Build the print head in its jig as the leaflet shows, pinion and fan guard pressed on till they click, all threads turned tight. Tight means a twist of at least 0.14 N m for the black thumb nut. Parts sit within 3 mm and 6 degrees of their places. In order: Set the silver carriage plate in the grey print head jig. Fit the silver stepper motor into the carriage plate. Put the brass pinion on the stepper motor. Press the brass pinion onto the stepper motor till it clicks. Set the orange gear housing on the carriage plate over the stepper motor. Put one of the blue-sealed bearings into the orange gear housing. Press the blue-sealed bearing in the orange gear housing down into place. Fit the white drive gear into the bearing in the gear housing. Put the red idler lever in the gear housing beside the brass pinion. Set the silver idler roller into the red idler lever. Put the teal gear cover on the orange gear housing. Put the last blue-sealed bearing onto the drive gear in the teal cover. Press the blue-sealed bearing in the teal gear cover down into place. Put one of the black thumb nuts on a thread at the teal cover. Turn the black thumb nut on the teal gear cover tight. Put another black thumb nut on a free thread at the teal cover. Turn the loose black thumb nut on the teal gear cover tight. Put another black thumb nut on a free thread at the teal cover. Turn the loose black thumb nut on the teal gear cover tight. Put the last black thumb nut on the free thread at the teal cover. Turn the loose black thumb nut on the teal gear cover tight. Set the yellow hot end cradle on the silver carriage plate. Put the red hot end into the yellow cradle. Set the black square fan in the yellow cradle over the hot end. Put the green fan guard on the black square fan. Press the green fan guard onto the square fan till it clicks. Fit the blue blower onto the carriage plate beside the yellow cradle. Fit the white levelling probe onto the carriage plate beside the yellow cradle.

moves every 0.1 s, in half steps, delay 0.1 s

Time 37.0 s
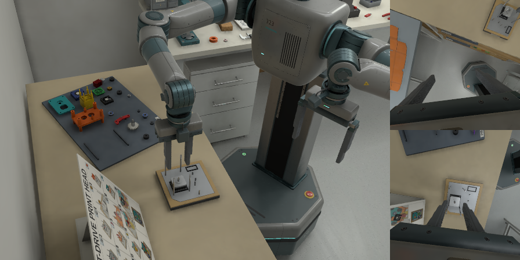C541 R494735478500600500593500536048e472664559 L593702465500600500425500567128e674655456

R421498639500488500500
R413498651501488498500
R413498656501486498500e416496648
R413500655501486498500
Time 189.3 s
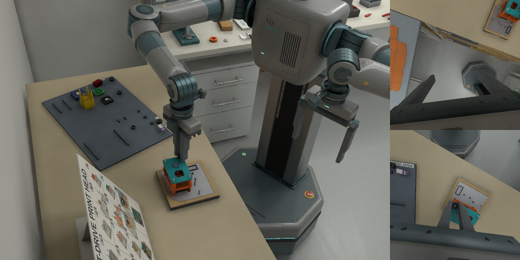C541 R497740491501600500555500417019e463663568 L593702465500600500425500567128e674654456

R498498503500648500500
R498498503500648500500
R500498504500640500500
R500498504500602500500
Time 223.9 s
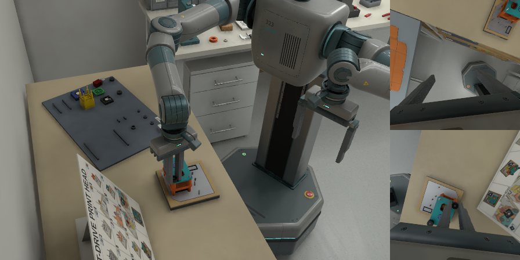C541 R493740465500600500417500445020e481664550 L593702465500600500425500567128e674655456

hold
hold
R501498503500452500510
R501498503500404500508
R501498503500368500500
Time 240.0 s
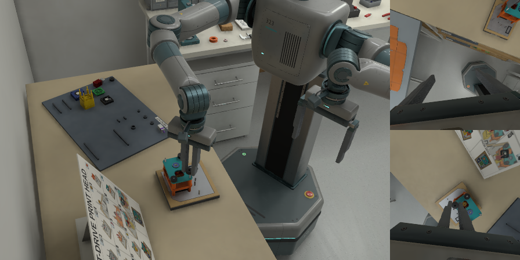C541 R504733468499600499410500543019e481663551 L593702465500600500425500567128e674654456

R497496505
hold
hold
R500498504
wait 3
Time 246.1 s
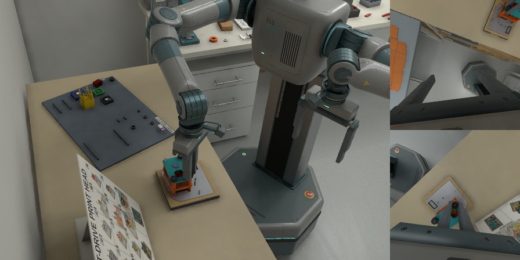C541 R505740470501600499445500417019e481657552 L593702465500600500425500567128e674654456

hold
hold
hold
R498500503500452500510
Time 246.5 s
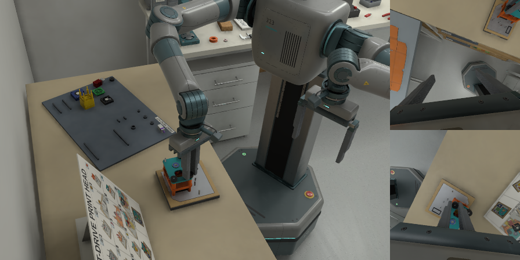C541 R505740470501600499427500432019e481656552 L593702465500600500425500567128e674654456

R499500502500406500508
R499498502500368500500
R502496501500356500500
R503494502499354502500
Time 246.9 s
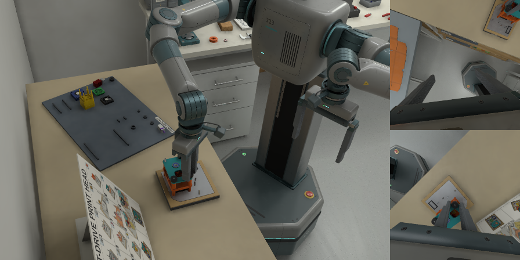C541 R504740470501600500461500408027e480658552 L593702465500600500425500567128e674654456

R502496504499354502500
R502498504499356502500
R500498504500356500500
R501498503500356500500
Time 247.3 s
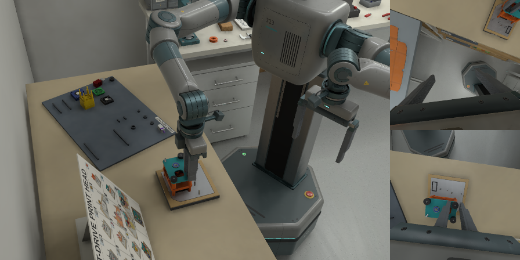C541 R505739470500600500544500410027e480660551 L593702465500600500425500567128e674654456

R501496503500354500500
R501498503500354500500
R501498503500354500500
R501498503500356500500
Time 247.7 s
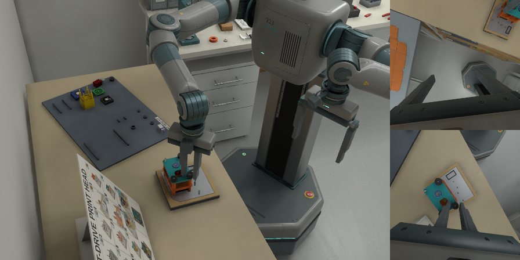C541 R505739470500600501596500474027e480663551 L593702465500600500425500567128e674654456

R499498502500356500500
R498498503500356500500
R501498503500354500500
R501498503500354500500
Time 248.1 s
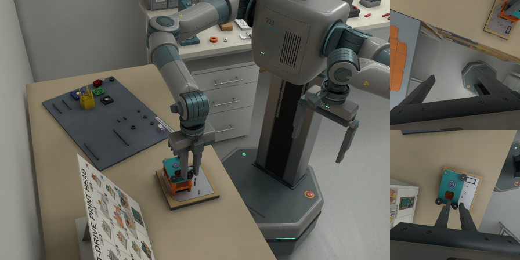C541 R505739470500600501584500555027e480664551 L593702465500600500425500567128e674654456

R501498503500354500500
R501498503500356500500
R500498504500356500500
R500498504500356500500
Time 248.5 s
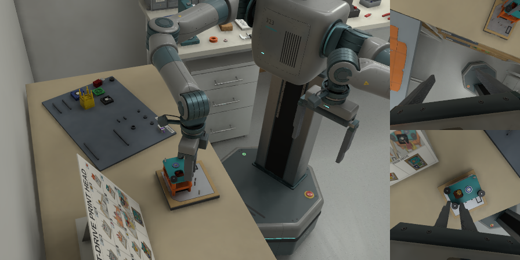C541 R505739470499600500513500599027e479666551 L593702465500600500425500567128e674654456

R498498503500356500500
R499498502500356500500
R499498502500354500500
R501498503500354500500
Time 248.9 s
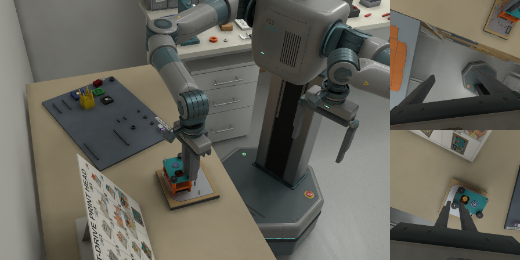C541 R505739470500600500435500576027e479667552 L593702465500600500425500567128e674654456

R501498503500362500500
R501498503500402500500
hold
hold
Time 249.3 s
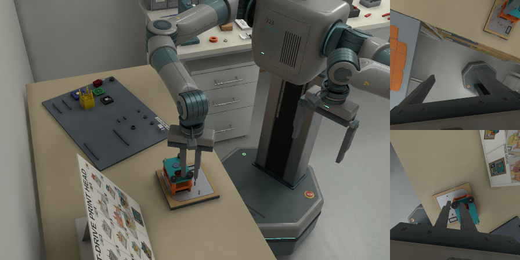C541 R505739470500600500400500507027e479668552 L593702465500600500425500567128e674654456

hold
R501498503499500502500
hold
hold
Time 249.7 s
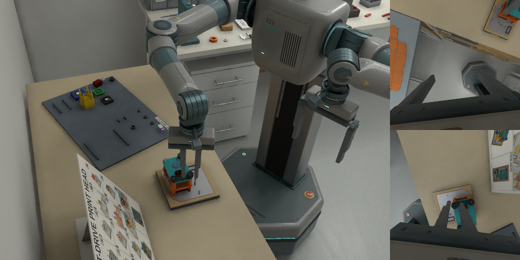C541 R505739470500600500400500500027e479668552 L593702465500600500425500567128e674654456

R501498503500548500488e508492495
R500498504500594500500
R500498504500632500500
R498498503500642500500
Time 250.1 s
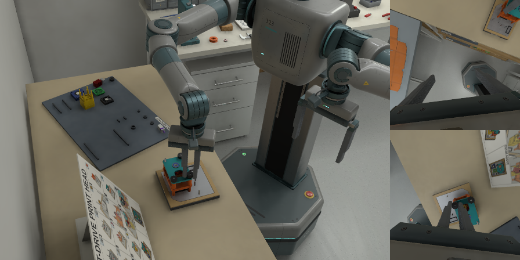C541 R505740470500600500402500521020e479667552 L593702465500600500425500567128e674655456

R498498503500646500500
R498498503500646500494
R498498503500646500500
R498498503500644500500
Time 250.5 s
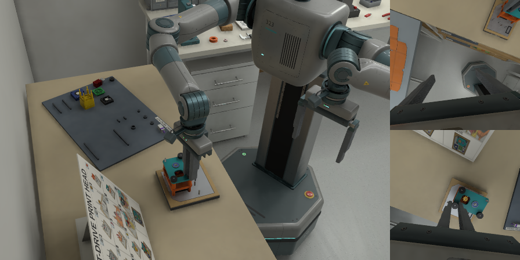C541 R505740470500600500451500587020e480666551 L593702465500600500425500567128e674655456

R498498503499646502500
R498498503499646502500
R498498503499646502500
R497498505500644500500
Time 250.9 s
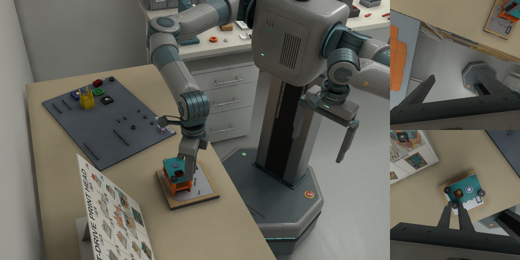C541 R505740470500600501533500594020e480665551 L593702465500600500425500567128e674655456

R499498506500644500500
R499498506499646502500
R499498506499646502500
R499498506500646500500
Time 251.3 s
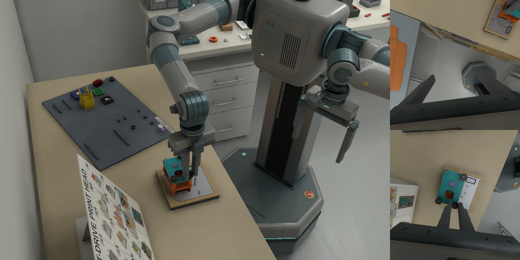C541 R505740470500600501593499538020e480664551 L593702465500600500425500567128e674655456

R500498504500646500500
R498498503500646500500
R500498504500644500500
R500498504500644500500
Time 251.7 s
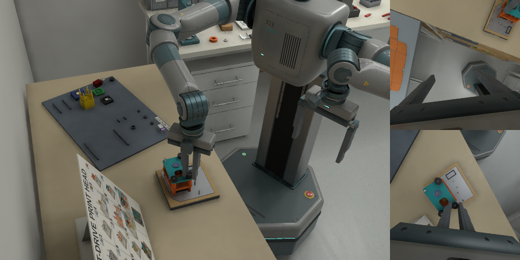C541 R505740470501600500589500454020e480662551 L593702465500600500425500567128e674655456

R500498504500644500500
R500498504500646500500
R500498504500646500500e508482495
R500498504500646500500
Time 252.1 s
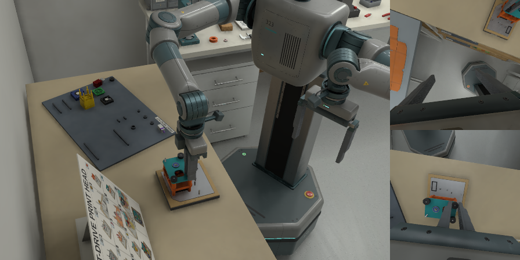C541 R505740470501600500525500403020e480660552 L593702465500600500425500567128e674655456

R500498504500646500500
R498498503500638500500
R499498502500598500500
R499498502500552500500
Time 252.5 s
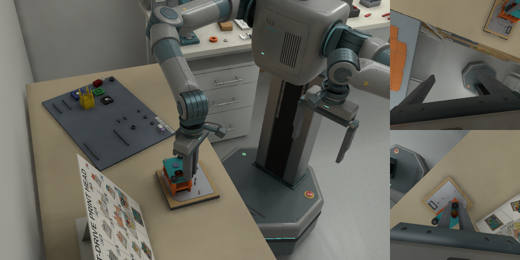C541 R505740470501600500444500417020e481656551 L593702465500600500425500567128e674654456

hold
hold
hold
R500498504500452500510
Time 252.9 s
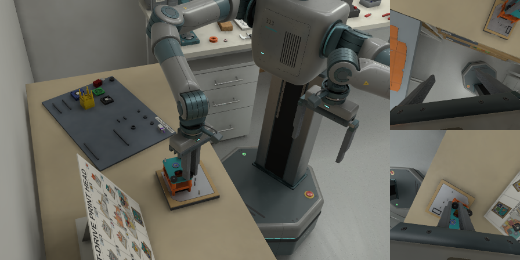C541 R505740470500600500426500432020e481656551 L593702465500600500425500567128e674654456

R500498504500406500508
R500498504500368500500
R501498503500358500500
R501498503500356500500
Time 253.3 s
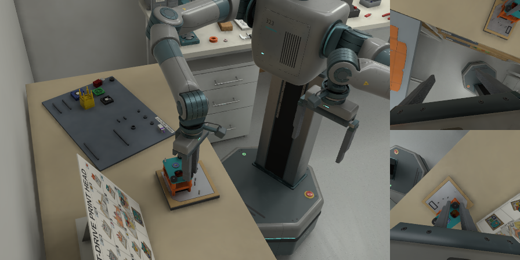C541 R505740470501600500460500408028e481657551 L593702465500600500425500567128e674654456

R501498503500354500500
R501498503500354500500
R500498504500354500500
R500498504500354500500
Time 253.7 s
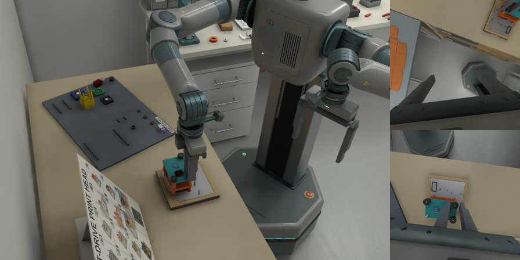C541 R505740470501600501543500410028e481660551 L593702465500600500425500567128e674654456

R501496503498356499500
R501498503500356500500
R501498503500356500500
R501498503500354500500
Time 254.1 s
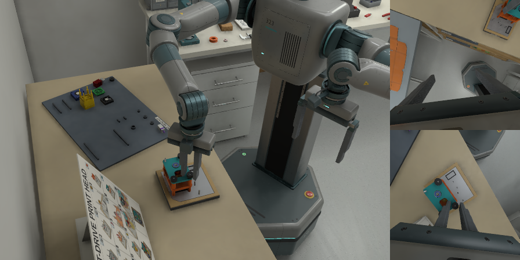C541 R505740470500600501596500473028e480663551 L593702465500600500425500567128e674654456

R501498503500354500500
R498498503500354500500
R499498502500356500500
R501498503500356500500
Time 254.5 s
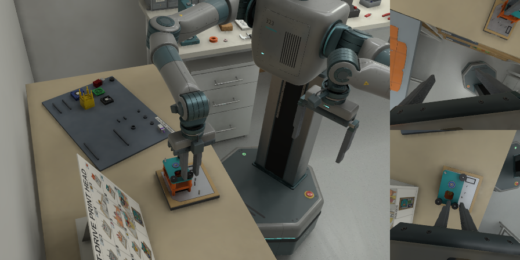C541 R505740470500600501584500555028e480664551 L593702465500600500425500567128e674654456

R501498503500354500500
R501498503500354500500
R501498503500354500500
R501498503500356500500
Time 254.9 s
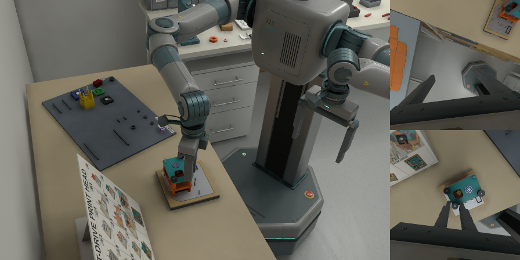C541 R505740470499600500514500599028e480666551 L593702465500600500425500567128e674654456

R500498504500356500500
R500498504500356500500
R501498503500354500500
R501498503500354500500
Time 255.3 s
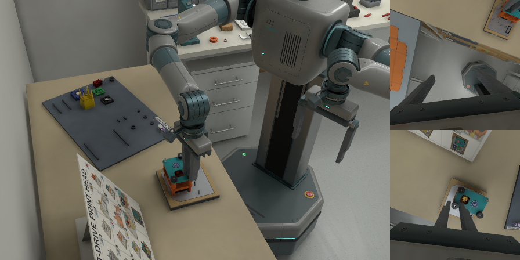C541 R505740470500600500435500576028e479667552 L593702465500600500425500567128e674654456

R499498502500362500500
R499498502500402500500
hold
R501498503
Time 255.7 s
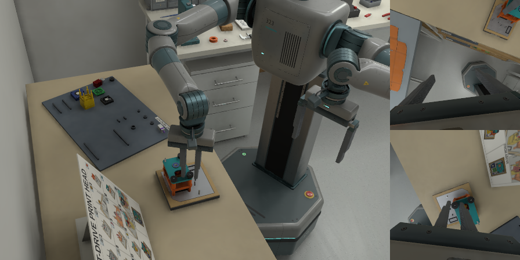C541 R505740470500600499400500507028e479668552 L593702465500600500425500567128e674654456

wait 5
R501498503
hold
hold
R501498503500546500488e507490497
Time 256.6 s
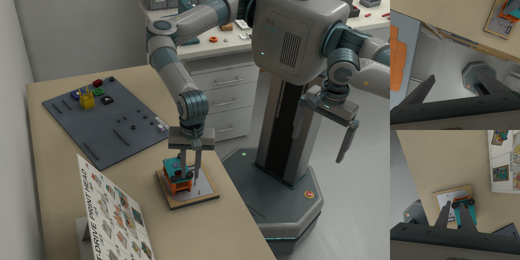C541 R505740470500600499400500501028e479668552 L593702465500600500425500567128e674654456

R501498503500594500500
R501498503500632500500
R501498503500642500500
R501498503500644500494
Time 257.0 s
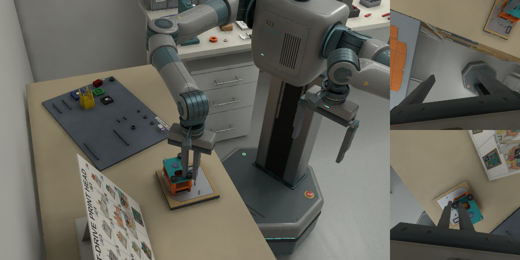C541 R505740470500600500409500541020e479666552 L593702465500600500425500567128e674655456

R500498504500646500500
R500498504500646500500
R500498504500646500500
R500498504500644500500
